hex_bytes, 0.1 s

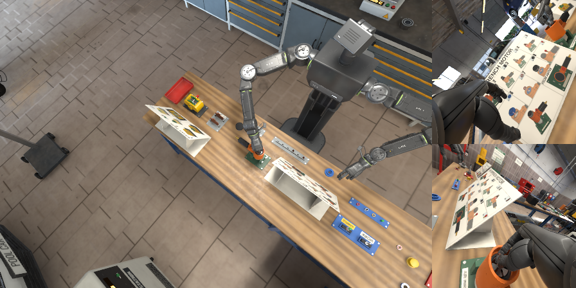R 127 1379 475, 23 97 -6, 15 -9 -98, 0, tips 13 33 104, 14 44 106, 6 38 54, -9 35 48, -18 35 44. L 566 1330 288, -22 94 -26, 85 31 43, 58, tips 12 -4 105, 20 -74 106, 5 -75 106, -8 -34 56, -18 -33 50. Base. Camera 1548, -11 93 35, 99 12 0

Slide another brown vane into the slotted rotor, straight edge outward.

7FD800812800800800FFF8017E6806800815807800800800800800800800800800800800800800800800475800800800800800800800800800800800800800800800800800800
